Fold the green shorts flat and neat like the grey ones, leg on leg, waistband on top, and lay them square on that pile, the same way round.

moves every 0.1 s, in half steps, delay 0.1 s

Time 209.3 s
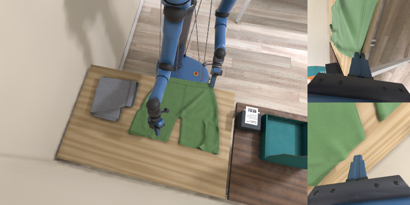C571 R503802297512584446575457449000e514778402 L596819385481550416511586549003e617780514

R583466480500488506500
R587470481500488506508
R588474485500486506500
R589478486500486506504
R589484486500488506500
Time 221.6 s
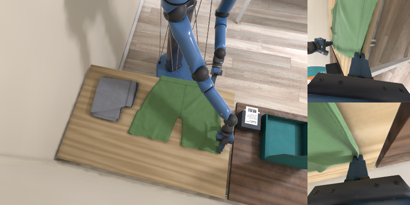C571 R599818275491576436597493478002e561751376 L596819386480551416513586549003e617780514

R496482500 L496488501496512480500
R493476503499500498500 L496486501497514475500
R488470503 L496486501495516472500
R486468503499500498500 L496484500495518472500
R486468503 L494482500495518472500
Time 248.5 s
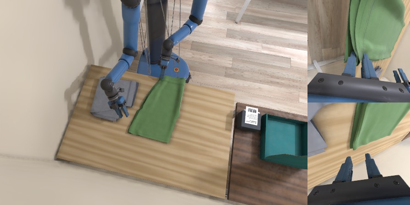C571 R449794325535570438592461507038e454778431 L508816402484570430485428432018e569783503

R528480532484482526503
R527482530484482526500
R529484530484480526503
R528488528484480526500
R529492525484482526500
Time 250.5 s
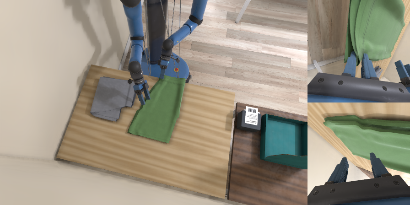C571 R482795348527567431542556571060e465783463 L508816402484570430485428432018e569783503

R516508507495488510500
R508506503
R503502501
R500498500500500500500
R500498500
hold
R500500500
hold
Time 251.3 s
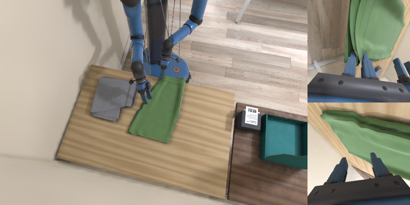C571 R485796350527567431534561572060e464783466 L508816402484570430485428432018e569783503

B499501500
hold
B498501500
hold
B498501500
B498502500
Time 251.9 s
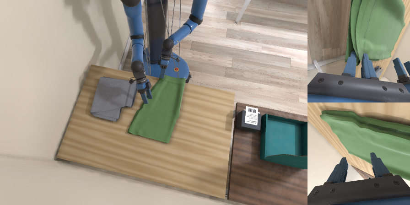C571 R485796350527567431534561572060e464783466 L508816402484570430485428432018e569783504

B497502500
B497502500
B497502500
B497502500
B496502500
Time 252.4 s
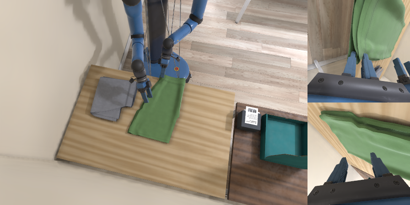C571 R486796352527567431534561572060e465783468 L509816404484570430485428432018e570783506

B496503500
B496503500
B496503500
B496503500
B496503500
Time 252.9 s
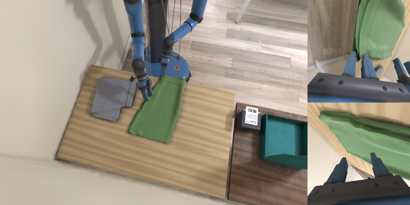C571 R486796355527567431534561572060e465783471 L509816407484570430485428432018e570783508

B496503500
B495503500
B495503500
B496503500
B496503500
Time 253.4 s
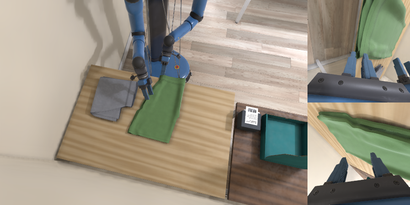C571 R487796358527567431534561572060e466783474 L510816410484570430485428432018e571783511

B496503500
B496503500
B496502500
B495502500
B496503500
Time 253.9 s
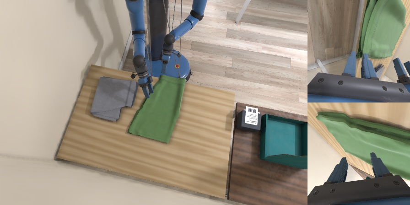C571 R488796360527567431534561572060e467783476 L510816412484570430485428432018e572783514

B496503500
B496503500
B497502500
B497502500
B497502500
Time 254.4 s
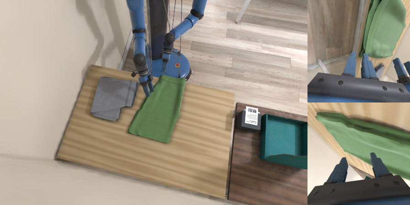C571 R488796363527567431534561572060e467783479 L511816415484569430485428432018e572783516

B497502500
B498502500
B498502500
B498501500
B498501500
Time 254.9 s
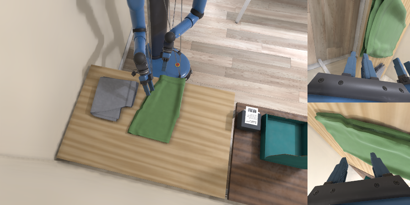C571 R489796365527567431534561572060e468783480 L511816417484570430485428432018e573783518

hold
B499501500
hold
hold
B500501496
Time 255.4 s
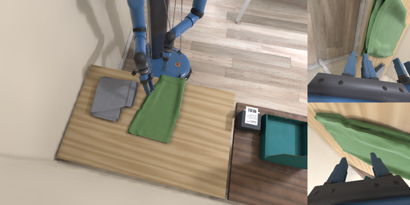C571 R489796365527567431534561572060e468783481 L512816417484570430485428432018e573783519

B500506487
B501513475
B502520462
B502526450
B502531441
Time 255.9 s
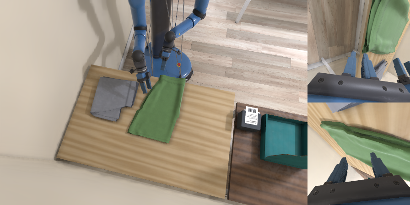C571 R482796369522567429539561569060e471783486 L509816419479570431480428433018e578783516

B503534434
B504536429
B505537427
L501500497 B505537427
B504535431
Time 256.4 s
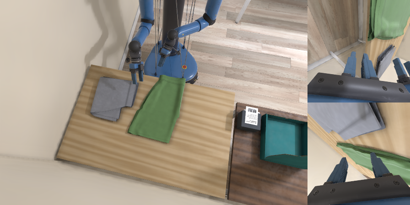C571 R466796385503567426555561557060e484783501 L504816427462570439464428441018e595783503

B503532437
B502527445
B502522455
B501516468
B501510481
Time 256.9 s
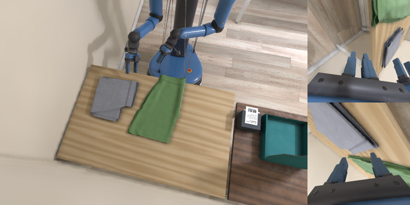C571 R454796402486567427567561543060e498783511 L501816434449569449451428451018e607783487

hold
hold
hold
hold
hold
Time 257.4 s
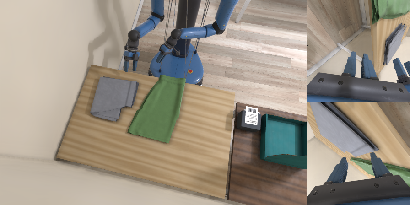C571 R453796404484567427568561541060e500783512 L501816435448570451449428452018e608783485

R509500512500496504504 L506500487500498500505
R517502526498492512503 L511500474500494500514
R528508538498490516500 L522498463498492501500
R541512544497486519505 L533498457496490501524
R557518542495484521500 L546500454497486503500
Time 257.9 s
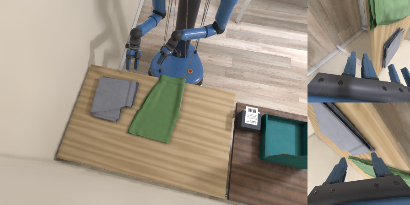C571 R456797409483565426561566544064e504782519 L503816429449569449451428451019e609783485

R572522536496484523504 L558502456497484503515
R577528528496484523500 L565502464493482505500
R578532523495484521500 L570502470491478506506
R578534519495486519500 L572504476491478506500
R579534516497488519503 L571504478491480504506
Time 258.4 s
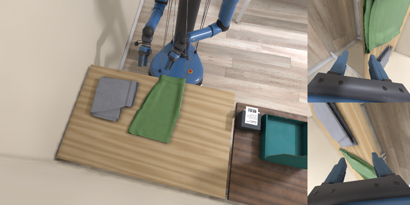C571 R475804418481558421539578549067e506776542 L520817418456565438463424447055e617782491

R581534513497488519500 L568504482491480504500
R580536512497488519500 L565506481491478506504
R581534503497490514500 L563508480489476504500
R581532494497492510500 L559508481489474504504
R573528489499494509500 L550506485491476504500
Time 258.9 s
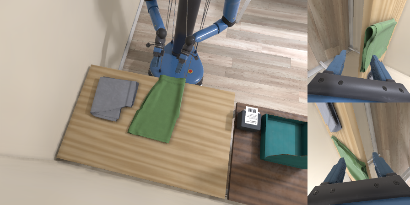C571 R498813422481552417519585549070e484774546 L538818413467557425477418448065e626779497

R562524484498496507500 L540504486490480502500
R547518484500496504500 L529504491492484501500
R534512487500498504500 L517504495496486501500
R517506493 L507500497498492501500
R506502498 L502500499498498501504
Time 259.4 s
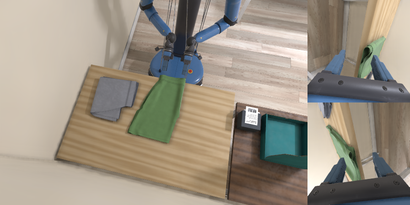C571 R513819418480550416512587548070e479778532 L548820410480550416489414451069e629778498

R501500502502498499500
hold
hold
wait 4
L500500500500500500503
L500502500
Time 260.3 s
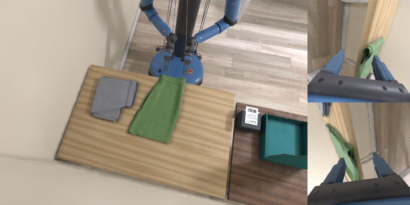C571 R514820418481550416511586549070e479778532 L548820410481550415489413452073e629778498

hold
L500500500500500500495
hold
hold
hold
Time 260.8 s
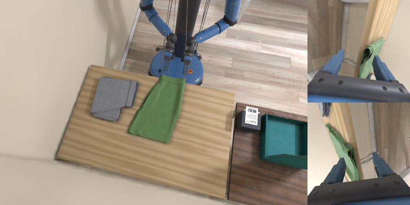C571 R514820418481550416511586549070e479778532 L548820410481550415489413452070e629778498

hold
hold
R499502492496500501503 L500500494498500501500
R496502484494500502493 L499502486496500500494
R495504476493500503500 L497504475492500501500
R492504469490500502485 L496502469488500503486
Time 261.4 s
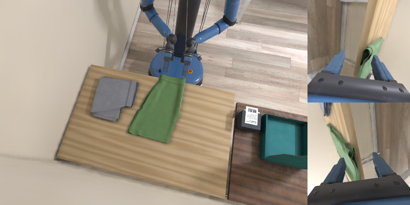C571 R513820415480548414510588546073e480778531 L548820407480548414489412454070e628779498

R492502462486500501500 L496502463486500503500
R491500461483500505494 L496500457483500505480
R492494462483500505500 L494496457483500505500
R493488466484500502500 L491490461484500504500
R496484478490500502500 L492484475490500502500
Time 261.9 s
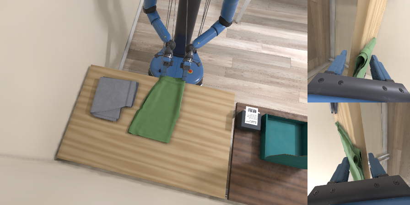C571 R511820405479534408507594533050e485780527 L547820396479534408493406467054e621780497

R499480492 L496478491
R499478498 L500476500
R498478501 L503478501
R500478500 L500480500
R500480500 L499482498
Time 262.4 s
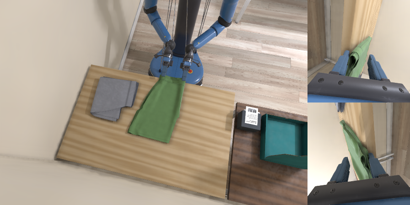C571 R510814403479531407507595531050e486781527 L546815394479531407493405470050e620781497

R499488496 L499488496
R497496493 L499494492
R497498486 L498498490
R497500482 L497500488
R497500482 L497500486
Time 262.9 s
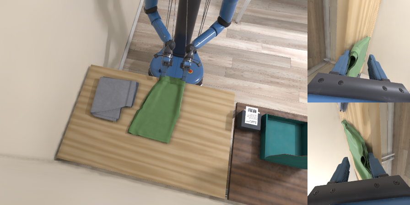C571 R510812401479531407507595531050e487781526 L546813392479531407493405470050e619781497

R497500486 L497500486
R497500493 L499498492
hold
L500500500
hold
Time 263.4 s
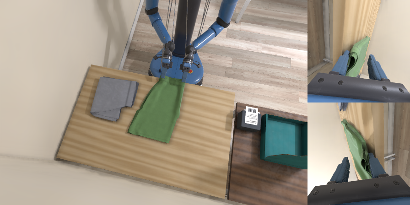C571 R509812398479531407507595531050e489781524 L545812390479531407493405470050e617781496

R500500500500500500490 L500500500500500500490
hold
hold
hold
hold
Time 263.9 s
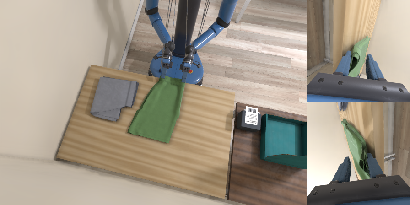C571 R509812398479531407507595531040e489781524 L545813390479531407493405470040e617781496

hold
R500498500500500500490 L500500500500500500490
L499500498
R499500498500500500490 L499500498500500500490
R499504498 L499502498
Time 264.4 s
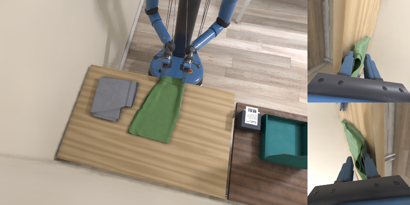C571 R509812398479531407507595531024e489781524 L545813390479531407493405470023e617781496

R502506499500500500490 L500506500500500500490
R500508500500500500490 L500508500500500500490
R500508500500500500495 L501508502500500500495
R501508502500500500495 L501508502500500500495
R501508504500500500495 L501508502500500500495
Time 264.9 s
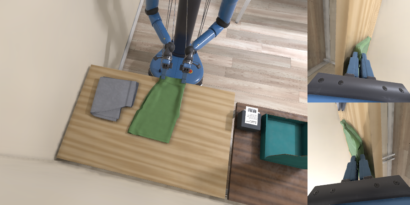C571 R509814398479531407507595531011e489781524 L545814390479531407493405470010e617781496

L499504503
R500502500 L499502503
R500502500 L500502500
hold
hold
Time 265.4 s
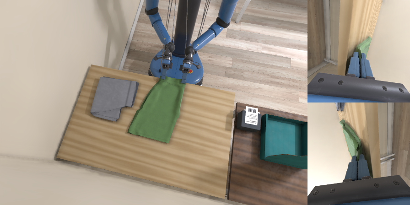C571 R509815398479531407507595531006e489781524 L545816390479531407493405470007e617781496

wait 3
R500500506 L502500506
R503500512 L503500514
R505500519 L504500520502500499500
R505500524502500499500 L505500524
R505500530 L507500529502500499500
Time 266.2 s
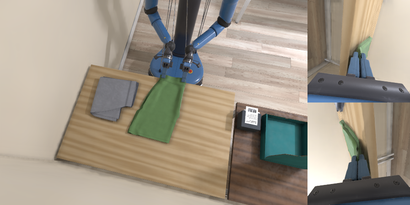C571 R510816402479532408507595531006e488781525 L546816393479532408493405469007e619781497

R509500533502500499500 L509500533502500499500
R507500529502500499500 L508500531502500499500
R506500526502500499500 L506500526502500499500
R504500522 L504500520
R503498514502500499500 L503500514502500499500
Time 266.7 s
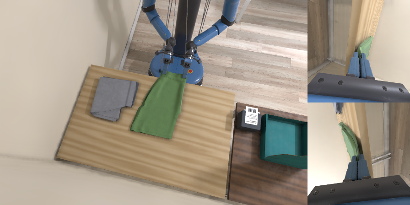C571 R512816410479534408508594533006e483779529 L548816401479534408492406467007e625779498

R501494502506500500500 L501494502506500500500
R498488490512500497500 L498488490512500497500
R494480479517500495500 L496480478517500495500
R493472471522500496500 L493472471522500496500
R492466464524500495500 L491464465524500495500
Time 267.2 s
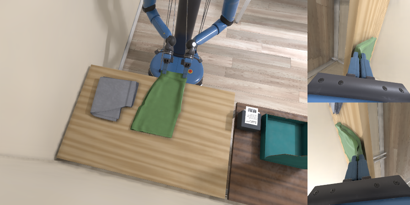C571 R511812407480544412510590543006e484780529 L547813399480544412490410457007e624780499

R491460461526500494500 L490460459526500494500
R492458458526500494500 L489458457526500494500
R492458458526500494500 L490458459524500495500
R491458456522500496500 L490458459522500496500
R489456457520500496500 L489456457519500495500
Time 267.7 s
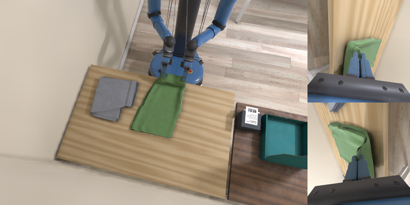C571 R509801396483564425514577562006e494783516 L545802388483564425486423438007e609783491

R489456457518500497500 L489456457517500495500
R489456457516500496500 L489456457517500495500
R489456457517500495500 L491456456517500495500
R491454456518500497500 L491454456517500495500
R491454456516500498500 L491454456516500496500
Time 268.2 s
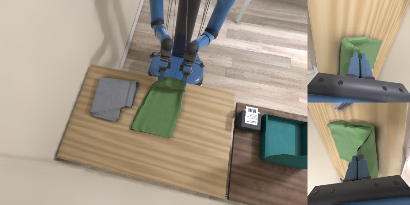C571 R506789384486576437517565574006e500782493 L542789376485576437483435426007e594782472

R489456457516502496500 L491456456514498497500
R489454457512502497500 L489454457514498497500
R490452459510500498500 L490452459512500497500
R492452458509500496500 L490452459508500499500
R490452459507500497500 L490452459508500499500
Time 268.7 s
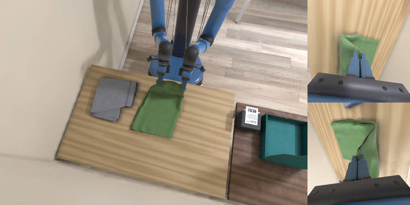C571 R503777372488584447519554582006e502775469 L539777364488584447481446418007e582775451

R490454459510500498500 L490454459510500498500
R491456454510500498500 L491456454510500498500
R488462449510500498500 L490464448510500498500
R487472445510500498500 L487472445510500498500
R487482441508500499500 L485480441507500497500
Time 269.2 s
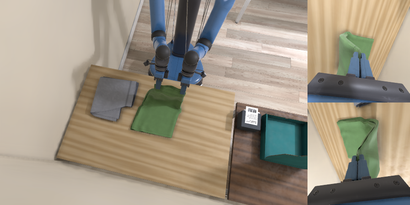C571 R500765359489589455520546587006e502763450 L536766351489589455480454413007e574764434

R487490439506500498500 L487488439506500498500
R487500441504500499500 L487502441504500500500
R488514442504500499500 L486514443504500500500
R488530449504500499500 L488530449504500499500
R489542457504500499490 L491544456504500499500
